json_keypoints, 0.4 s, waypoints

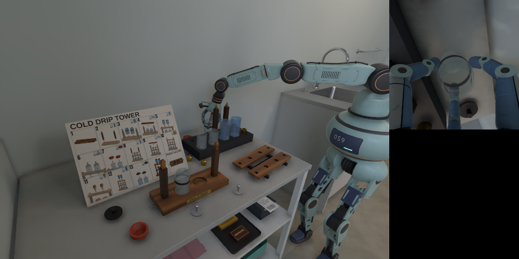R 583 -487 60, 20 -13 -97, -55 -83 0, 54, tips 0 -34 147, 31 18 147, -31 18 147. Base. Camera 1143 541 568, -37 -83 -42, -92 40 3
{"arm": {"points": [559.1, -471.4, 176.9, 603.1, -456.4, 60.2, 562.2, -518.4, 60.5], "thumb": [0.0, -34.0, 146.9], "index": [31.1, 17.6, 146.7], "middle": [-30.7, 18.3, 146.9]}, "base": [0.0, 0.0, 0.000]}

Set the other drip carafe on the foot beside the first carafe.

{"arm": {"points": [558.2, -472.4, 177.0, 598.2, -464.1, 60.6, 567.2, -511.3, 60.3], "thumb": [0.0, -21.0, 142.2], "index": [15.3, 8.9, 140.9], "middle": [-15.0, 9.0, 141.1]}}
